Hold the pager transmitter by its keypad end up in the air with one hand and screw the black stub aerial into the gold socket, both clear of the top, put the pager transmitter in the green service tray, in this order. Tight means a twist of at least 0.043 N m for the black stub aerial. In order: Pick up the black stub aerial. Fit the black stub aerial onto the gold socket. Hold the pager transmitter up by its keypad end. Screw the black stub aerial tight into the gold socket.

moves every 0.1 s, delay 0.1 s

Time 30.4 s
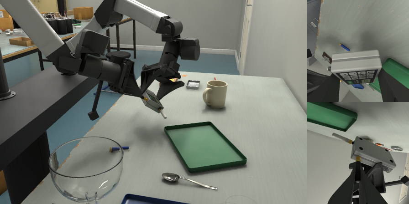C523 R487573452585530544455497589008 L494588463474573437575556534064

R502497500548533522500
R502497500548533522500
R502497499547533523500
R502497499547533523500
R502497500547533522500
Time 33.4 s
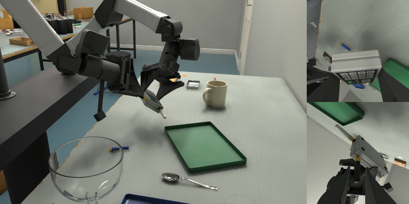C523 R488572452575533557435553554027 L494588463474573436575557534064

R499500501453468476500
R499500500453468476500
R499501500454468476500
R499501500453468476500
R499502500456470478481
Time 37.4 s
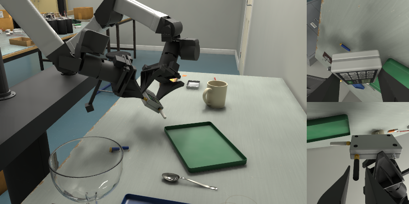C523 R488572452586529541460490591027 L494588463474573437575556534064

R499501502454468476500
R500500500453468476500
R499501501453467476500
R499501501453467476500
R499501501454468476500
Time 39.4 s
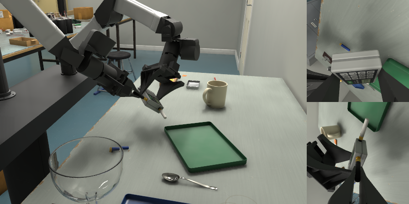C523 R487573452564547561445583494008 L494588463474573437575556534064

R501497501548532523500
R502497500548532523500
R502497501548532523500
R502497501548532523500
R502496500547532523500
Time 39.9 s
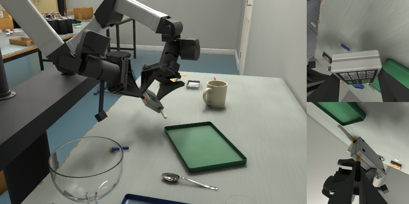C523 R487573452580531552440530574008 L494588463474573437576556534064

R502496500547532522500
R502497500547532522500
R503497499547533522500
R503496499547533522500
R502497499547533522500
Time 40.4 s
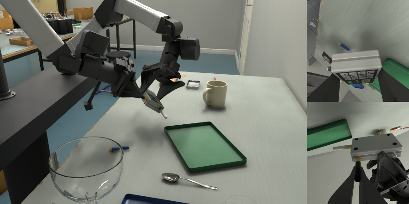C523 R487573452589534530491450586008 L494588463474573437576556534064

R502497499547533522500
R502497499547533523500
R502497499547533523500
R502497500547533522500
R502497499544532521519
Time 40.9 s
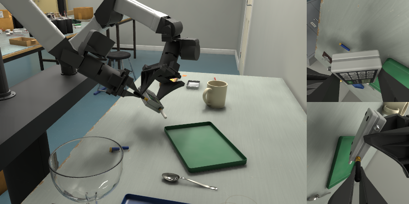C523 R487573452583553516550416519008 L494588463474573436576556534064

R502497498529522513500
R501497499509508503500
R502497500486490492500
R501498500468478483500
R501498501457471478500
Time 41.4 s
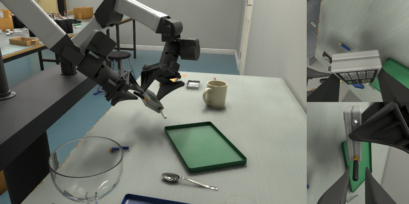C523 R488572452583554515552416512027 L494588463474573436576556534064

R501499500454469476500
R501499501453468476500
R500499501453468476500
R500499501453468476500
R500499502453467476500
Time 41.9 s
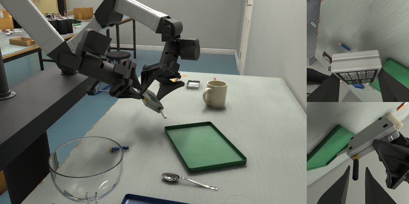C523 R488572452590534527496444583027 L494588463474573436575556534064

R499499502454468476500
R499500502453468476500
R499500501454468476500
R499500501454468477500
R499501502454468477500
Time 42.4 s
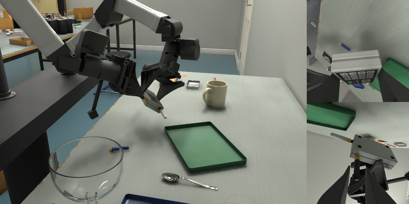C523 R488572452581529550443523579027 L494588463474573436575556534064

R499501501453468476500
R499500501454468476500
R499500500454468476500
R500501500454468476500
R500502500454468476500
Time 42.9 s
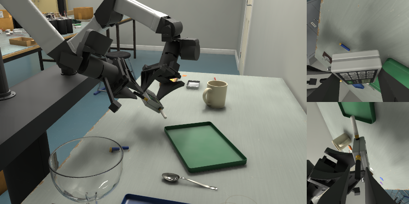C523 R487572453565544562442582503027 L494588463474573436575556534064

R499501500453468476500
R499501500456470478480
R500500499470480485500
R500500499490493495500
R500499499514510507500
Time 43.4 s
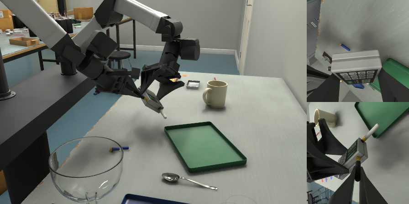C523 R487573453557560556477578442008 L494588463474573436575556534064

R500498501532522516500
R501498500543530522497
R502498500547532524500
R501498501547532523500
R501497501547531523500
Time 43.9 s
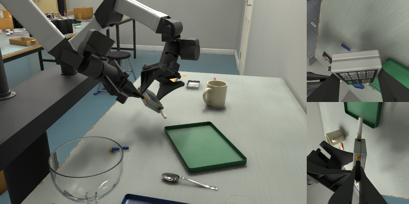C523 R487573453567542561439578513008 L494588463474573437575556534064

R502497500547532523500
R501497501547532523500
R502497500547532523500
R502497500547532522500
R502497500547532522500
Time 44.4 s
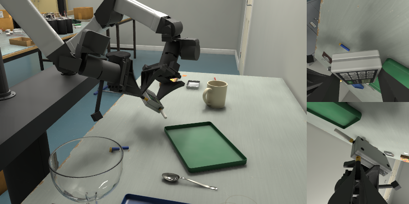C523 R487573452583530548447513584008 L494588463474573437575556534064

R502497499547532522500
R502497500547532522500
R502498500546532522500
R502498499547533523500
R501497499547533522500
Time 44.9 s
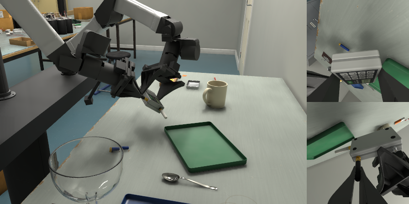C523 R488573452589537526504437577008 L494588463474573437576556534064

R501497499546533522500
R502497499546533522500
R502497500547533522500
R502497500544531521500
R502497499530522514500
